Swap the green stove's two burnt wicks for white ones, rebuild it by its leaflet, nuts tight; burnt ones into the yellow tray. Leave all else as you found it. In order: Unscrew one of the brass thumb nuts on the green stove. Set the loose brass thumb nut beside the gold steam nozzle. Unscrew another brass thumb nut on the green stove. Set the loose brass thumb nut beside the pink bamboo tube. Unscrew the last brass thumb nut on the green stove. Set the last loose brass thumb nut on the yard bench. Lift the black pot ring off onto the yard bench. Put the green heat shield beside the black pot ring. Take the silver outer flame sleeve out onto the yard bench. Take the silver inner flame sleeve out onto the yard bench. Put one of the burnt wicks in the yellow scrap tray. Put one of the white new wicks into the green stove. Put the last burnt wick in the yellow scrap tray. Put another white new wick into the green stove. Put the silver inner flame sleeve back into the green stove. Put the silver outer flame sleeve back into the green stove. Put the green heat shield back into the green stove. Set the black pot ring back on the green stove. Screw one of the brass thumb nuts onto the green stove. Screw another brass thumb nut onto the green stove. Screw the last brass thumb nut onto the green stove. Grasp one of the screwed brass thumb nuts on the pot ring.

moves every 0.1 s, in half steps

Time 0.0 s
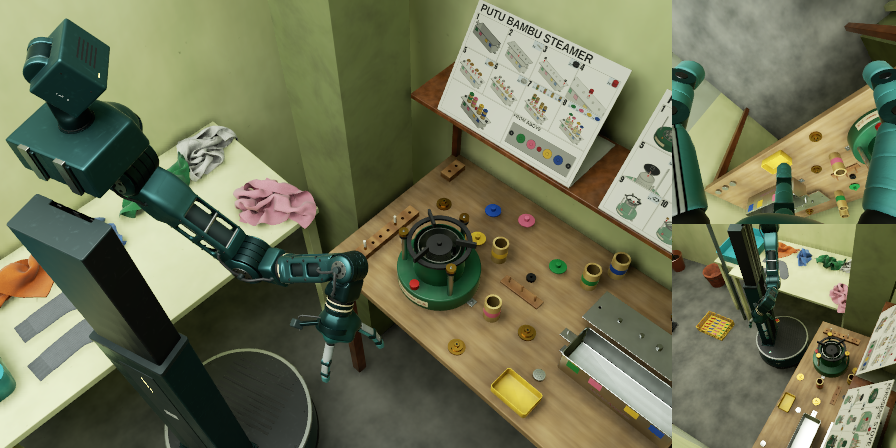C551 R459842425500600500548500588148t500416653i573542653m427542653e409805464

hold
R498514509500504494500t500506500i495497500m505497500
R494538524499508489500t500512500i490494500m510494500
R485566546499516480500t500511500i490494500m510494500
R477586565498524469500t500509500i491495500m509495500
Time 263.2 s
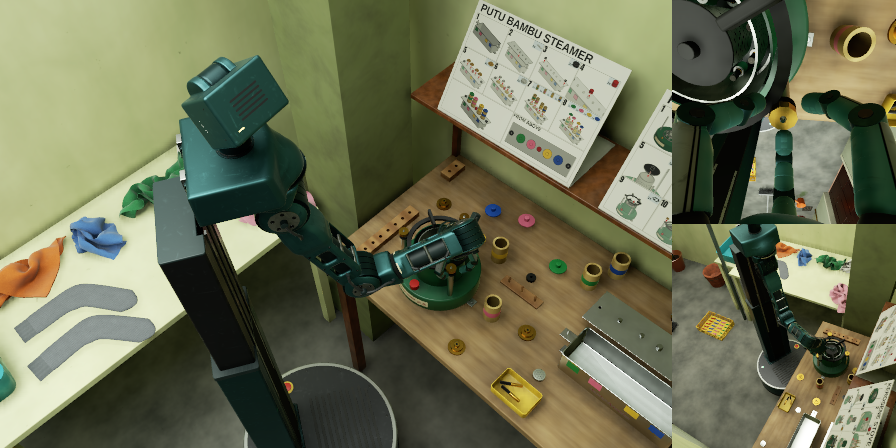C551 R528864489500600500530500405039t500472652i524514652m476514652e470822460

hold
hold
R501500501500512500500
R501500499500522500500
R502498489499516501500
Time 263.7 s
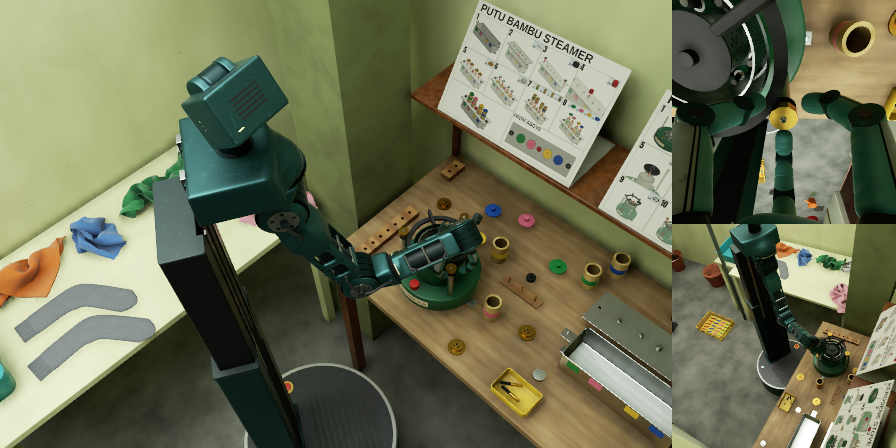C551 R528864489500600500521500402039t500472652i524514652m476514652e469822460

R506494478500506500500
R520494478
R533498481
R534500471
R522500455t500505499
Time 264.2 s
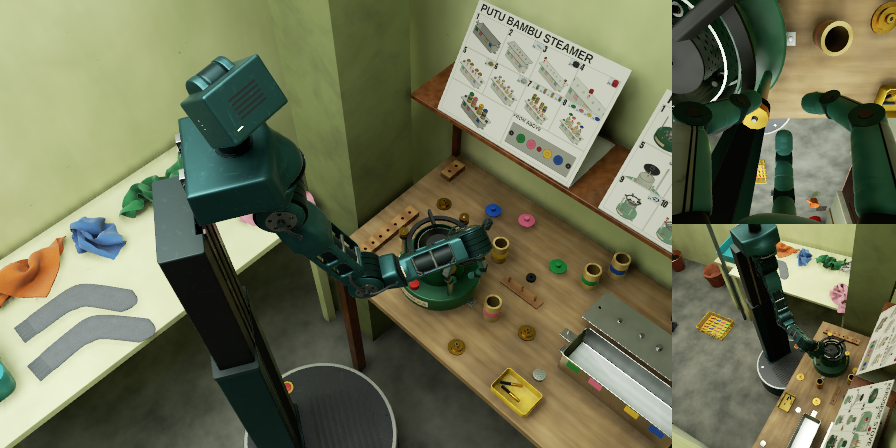C551 R534863483500600500520500402041t500468653i524514652m476514652e473821459

R496500448t500507499
R471500455
R452498481t500501500
R445500513t500499500
R458502540t500498500
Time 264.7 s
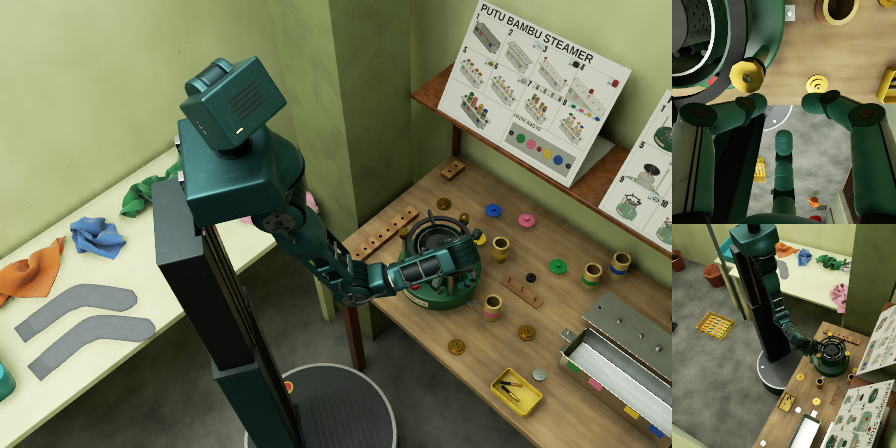C551 R524863478500600501520501402038t500473652i524514652m476514652e466824456

R482502556
R515500546
R538500526
R548500506
R546500490
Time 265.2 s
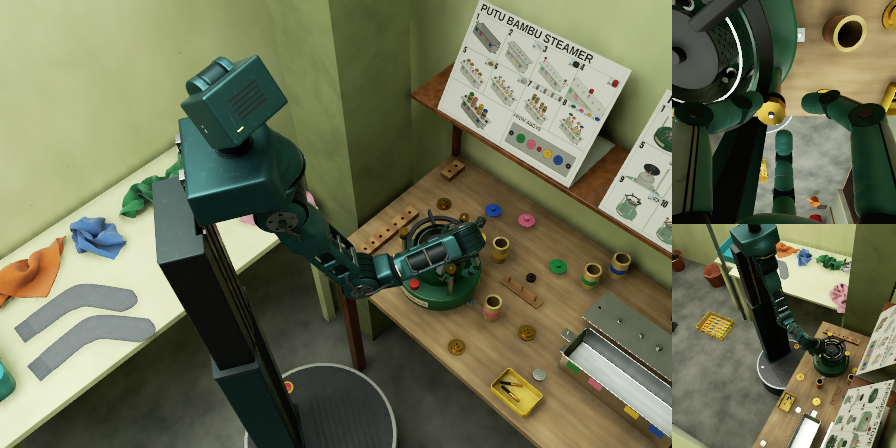C551 R530863487500600500520500402041t500468653i524514652m476514652e470822459

R535498470t500504499
R517498454
R493500448t500505499
R471500455
R454498483t500501500
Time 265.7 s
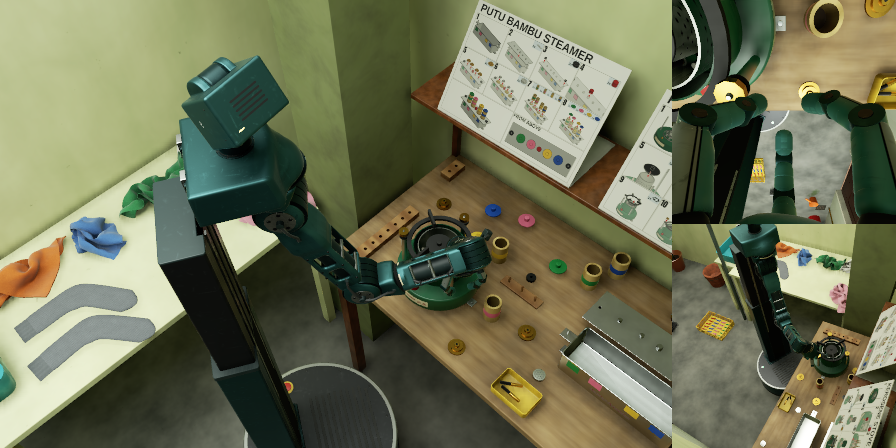C551 R531863477500600501520501402038t500473652i524514652m476514652e471822456

R447500511t500499500
R458502540t500498500
R480502558
R510504558
R531506546
